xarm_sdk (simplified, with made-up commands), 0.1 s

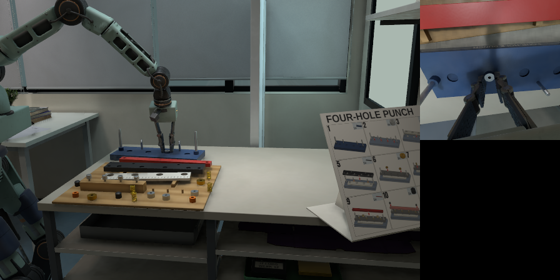R 613 115 50, 3 27 -96, -100 10 0, 21. Base. Camera 684 -1317 439, 6 97 -25, 100 -7 -2
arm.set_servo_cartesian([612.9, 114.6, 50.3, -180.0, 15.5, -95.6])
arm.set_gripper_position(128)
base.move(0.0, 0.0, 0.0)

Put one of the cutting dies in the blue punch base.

arm.set_servo_cartesian([612.8, 114.7, 50.4, -180.0, 15.5, -95.6])
arm.set_gripper_position(215)
base.move(-0.1, -0.2, 0.0)
